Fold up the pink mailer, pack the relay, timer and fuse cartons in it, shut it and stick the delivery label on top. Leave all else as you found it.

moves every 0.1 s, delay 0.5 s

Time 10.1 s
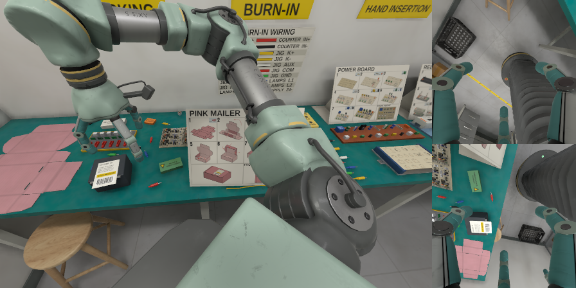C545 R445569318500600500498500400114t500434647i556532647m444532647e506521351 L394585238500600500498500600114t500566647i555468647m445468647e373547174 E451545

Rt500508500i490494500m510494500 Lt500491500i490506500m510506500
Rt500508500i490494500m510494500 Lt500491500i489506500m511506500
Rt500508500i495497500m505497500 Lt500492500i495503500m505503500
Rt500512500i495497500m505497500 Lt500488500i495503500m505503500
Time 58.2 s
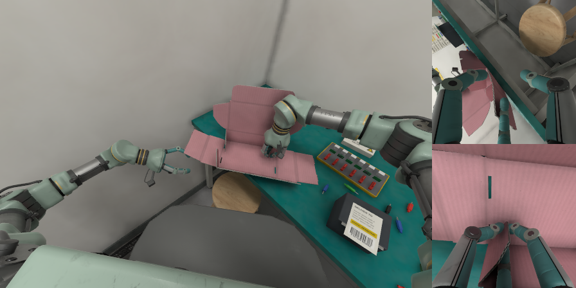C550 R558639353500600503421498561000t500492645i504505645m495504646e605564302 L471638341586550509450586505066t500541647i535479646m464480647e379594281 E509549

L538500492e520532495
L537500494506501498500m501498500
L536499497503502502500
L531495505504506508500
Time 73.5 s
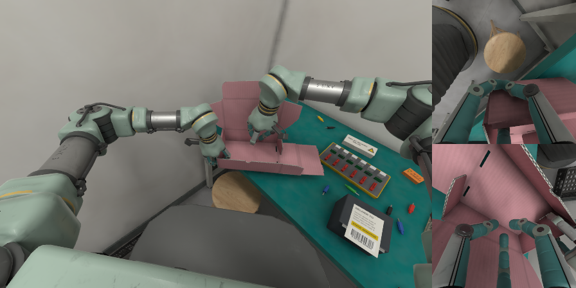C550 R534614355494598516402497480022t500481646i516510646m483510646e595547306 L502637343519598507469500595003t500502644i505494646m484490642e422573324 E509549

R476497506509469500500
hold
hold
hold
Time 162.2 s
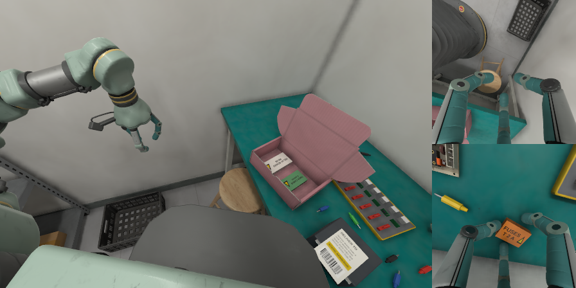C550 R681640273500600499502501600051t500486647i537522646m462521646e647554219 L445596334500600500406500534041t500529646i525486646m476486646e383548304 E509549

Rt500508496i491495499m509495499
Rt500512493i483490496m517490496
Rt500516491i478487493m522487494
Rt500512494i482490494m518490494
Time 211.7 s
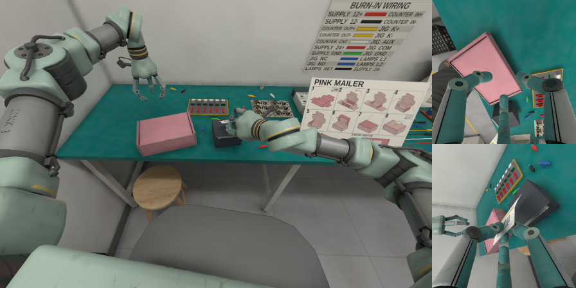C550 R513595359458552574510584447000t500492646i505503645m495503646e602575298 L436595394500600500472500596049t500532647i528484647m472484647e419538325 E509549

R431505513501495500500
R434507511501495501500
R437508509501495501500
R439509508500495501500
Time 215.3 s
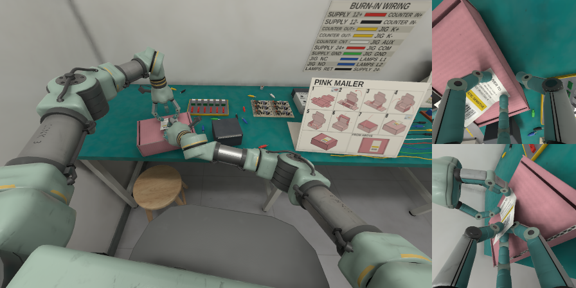C550 R453618370445538574508591459000t500491646i505503645m494503646e552596303 L446621394500600500471500596049t500532647i529484646m472484646e423554328 E509549

Rt500494500i510506500m492504500
Rt500496500i511506501m492504500
Ri511504502
Ri510503502m499501500 Li500499502
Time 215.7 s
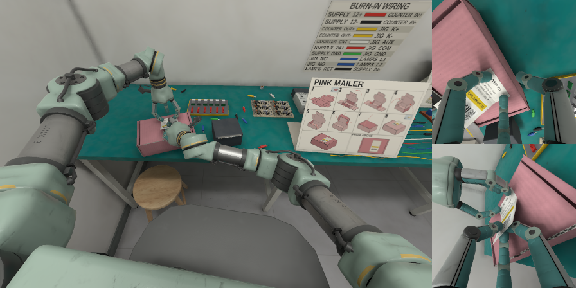C550 R453618370445538574507591459003t500488646i507504646m492505646e552596303 L446621394500600500471500596049t500532647i528484646m472484646e423554328 E509549

Ri508501502 Lm500499501
hold
Ri506500502m500499500
Ri502499501 Li501500501m501498501
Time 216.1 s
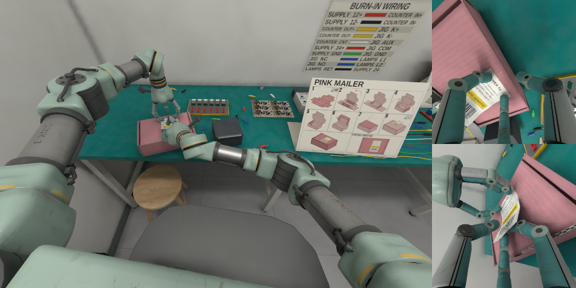C550 R453618370445538574507591459020t500482646i514510645m484509646e552596304 L446621394500600500471500596049t500532647i527483646m471485646e423554328 E509549

Ri496498500
Ri495498499 Li502500501m501497501
Ri496499499
Li501501501m500497501
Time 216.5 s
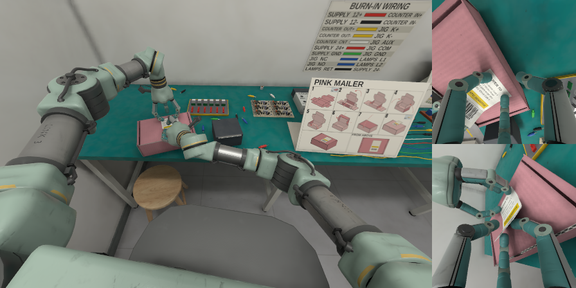C550 R453618370445538574507591459024t500482646i521511647m484510646e552596304 L445621394500600500470500596049t500532647i527483647m471485647e423554328 E509549

R500499500
Ri499500500 Li501501501
Lm500496501
hold
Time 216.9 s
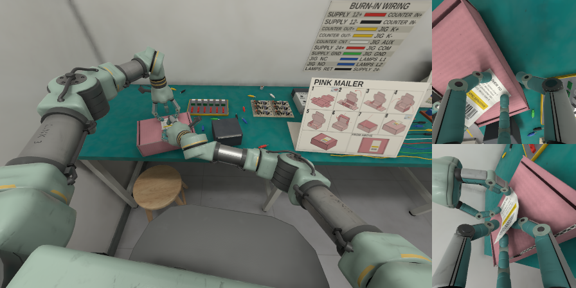C550 R453618370445538574507591459021t500482646i517509646m484509646e552596303 L446621394500600500470500595049t500532647i528483647m472485647e423554328 E509549

Li502502501
L500506498500501500500
hold
R501499498 Lm500495501
R503497489499500500500e504505497
R507493480498500499500 Li502503501
R509487473495499497500
R511482473492499495500 Lm499496501
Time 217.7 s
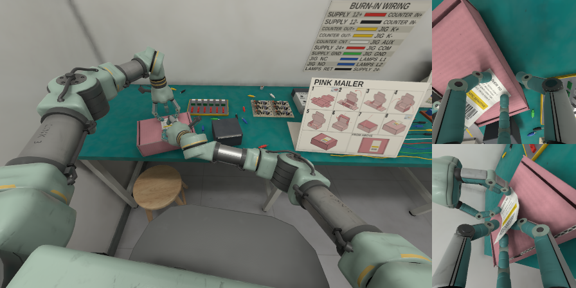C550 R453618370445538574507591459021t500482646i516509646m484509646e552596304 L446621394500600500470500596049t500532647i528483647m472485647e423554328 E509549

R519478477490500494500
R529478484490502494500 L499505497m498496501
R543480490493504496500 L500499496
R552483494496506498500 L501493494i502503500
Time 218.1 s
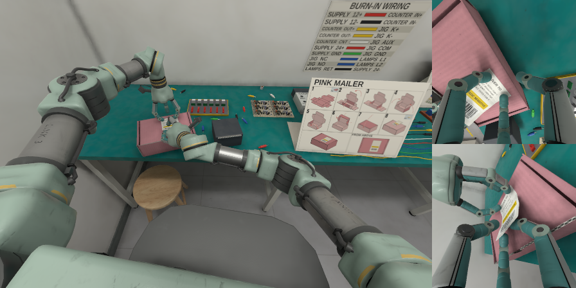C550 R454617366445540574508590457021t500482646i516509646m484509646e554597303 L446621394500600500471500596049t500532647i528483647m473484647e424554328 E509549

R558485496498507499500 L503493488
R560486496499507500500 L505495481i501500500m499499500
R560486496500507500500e547497490 L505502481i499498500m500502499
R560486496500508500500e546497488 L503508487m501503499
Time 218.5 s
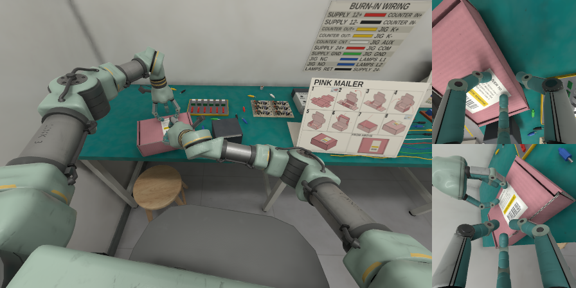C550 R461611359449551569513584448021t500482646i516509646m484509646e561591306 L446621394500600500471500596049t500532647i528483647m473484647e423554328 E509549

R560487497500508500500e545496486 L502509494
R557487498500508500500 L501505498m500502500
R540491499 L501499497
R521495499 L502493494t500499500i499498500
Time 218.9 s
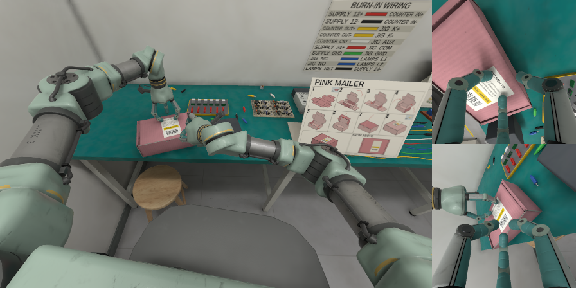C550 R481606357455553572510583445021t500482646i516509646m484509646e577589303 L447620390500600500471500596051t500532647i530486647m471480647e417553325 E509549

L504492487
L505495481
L505502482
L503509488
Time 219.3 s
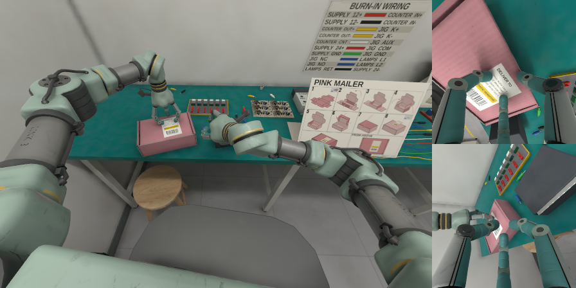C550 R501602357461553576505583444021t500482646i516509646m484509646e591588300 L447621389500600501471499596050t500533647i529485646m472483646e416554325 E509549

L502509495i500501500
L501505497
L502498496
L502492493
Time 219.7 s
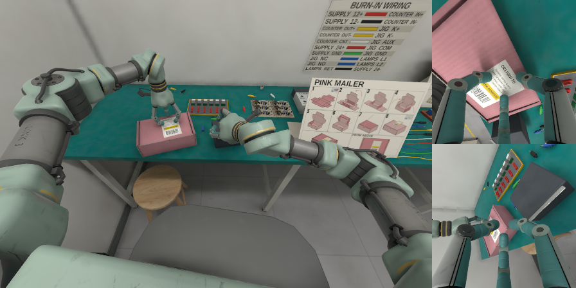C550 R504601357462553576504583444021t500482646i516509646m484509646e593587298 L448620384500600500471500596049t500532647i528483647m472484647e412553323 E509549

L504492487
L505494481
L506503482
L504509488
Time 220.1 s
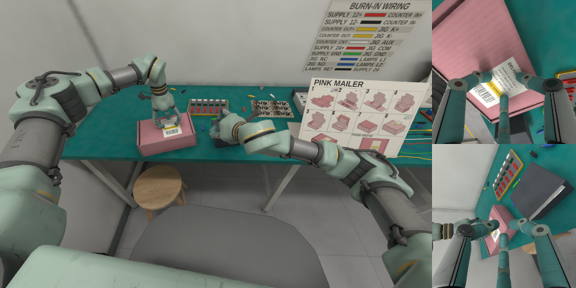C550 R504601357462553576504583444021t500482646i516509646m484509646e593587299 L448621383500600501471499596049t500532646i528484647m472484647e411553323 E509549

L502510495
L501504498
L501498496
L502492494
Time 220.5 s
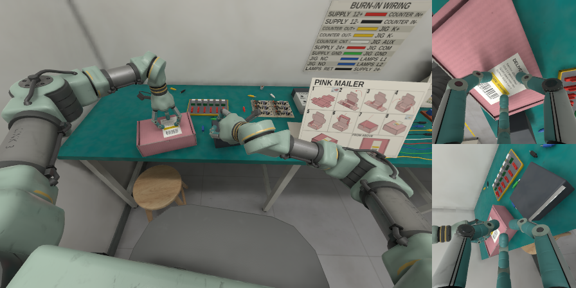C550 R504601357462553576504583444021t500482646i516509646m484509646e593587298 L450620379500600500471500596049t500532647i528484647m472484647e408553321 E509549

L504491487t500501500
L506494482
L505503483t500500501
L503510489t500499500
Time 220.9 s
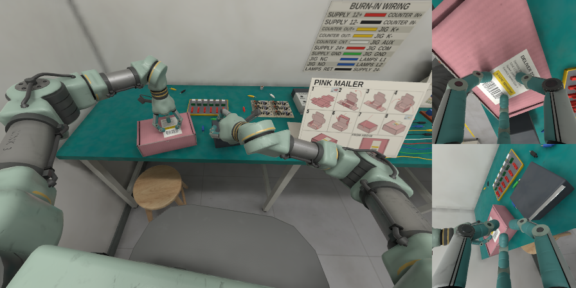C550 R504601357462553576504583444021t500482646i516509646m484509646e593588299 L450621378500600501471499596048t500532646i528484647m472484647e407554321 E509549

L502510495
L501503498
L501493498
L498481497
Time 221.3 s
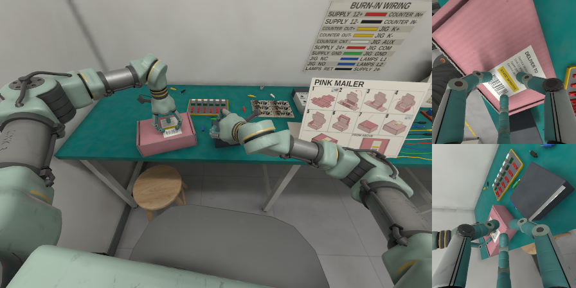C550 R504601357462553576504583444021t500482646i516509646m484509646e593587298 L452620373500600500471500596049t500533647i528484647m472484647e405553320 E509549

L487472495
L473469492
L459472488
L451474487
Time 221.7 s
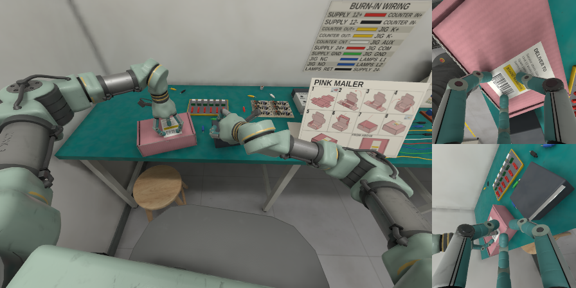C550 R504601357462553576504583444021t500482646i516509646m484509646e593587299 L452621372500600501471499596049t500533646i528484647m472484647e405554320 E509549

L446476486
L444477486
L444477485
L445477485
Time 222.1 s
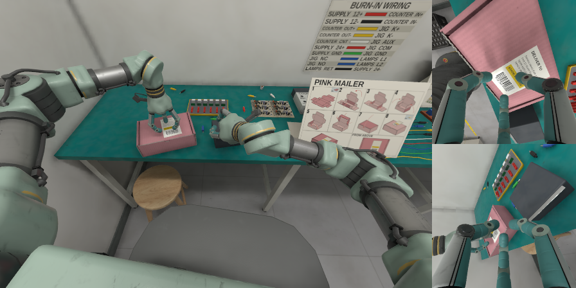C550 R504601357462553576504583444021t500482646i516509646m484509646e593587298 L446613370500600500471500596049t500532646i528484647m472484647e398548316 E509549

L445476485
L448478486
L463484489
hold
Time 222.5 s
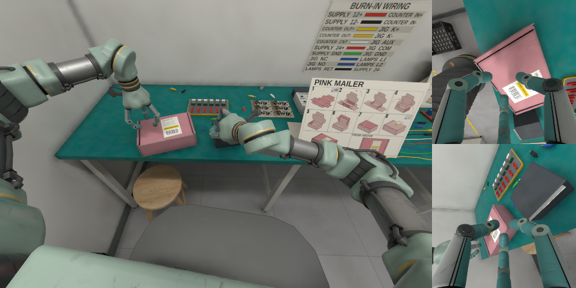C550 R504601357462553576504583444021t500482646i516509646m484509646e593587299 L428606366500600500471500596049t500532646i528484647m472484647e387544306 E509549

hold
L500498499
L501498499
hold
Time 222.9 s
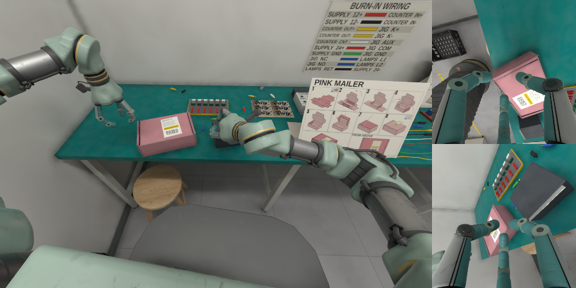C550 R504601357462553576504583444021t500482646i516509646m484509646e593587299 L409598362500600500471500596049t500532646i528484647m472484647e378541297 E509549

hold
hold
R500498498
hold
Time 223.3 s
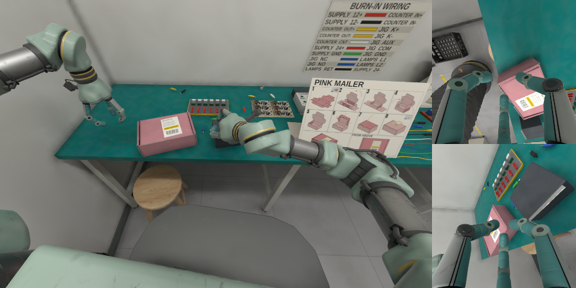C550 R504601357462553576504583444021t500482646i516509646m484509646e593587299 L406597361500600500471500596049t500532646i528484647m472484647e378541296 E509549

hold
R501498498
hold
hold
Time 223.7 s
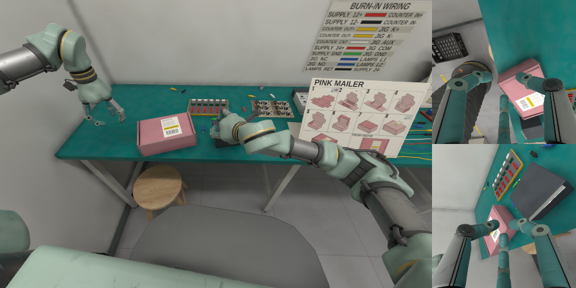C550 R504601357462553576504583444021t500482646i516509646m484509646e593587299 L406597361500600500471500596049t500532646i528484647m472484647e378541296 E509549

hold
hold
hold
hold
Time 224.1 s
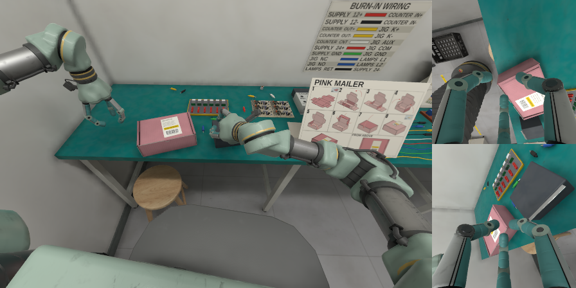C550 R504601357462553576504583444021t500482646i516509646m484509646e593587299 L406597361500600500471500596049t500532646i528484647m472484647e378541296 E509549

done
